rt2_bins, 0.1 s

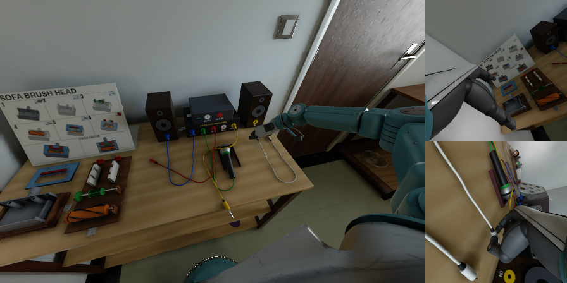R 539 -431 19, 47 -8 -88, 16 99 -1, 1, tips 18 34 106, 18 57 108, 6 44 64. L 418 379 418, 0 0 -100, -100 0 0, 96, tips 15 12 123, 21 -106 124, 4 -106 125. Base. Head -23 47. Camera 161 -32 532, 63 -27 -73, -39 -92 0

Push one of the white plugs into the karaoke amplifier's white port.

0 134 139 137 128 129 128 253 128 128 128 128 128 128 128 128 128 128 128 128 128 128 128 0 128 128 128 128 128 128 128 128 128 128 128 128 128 128
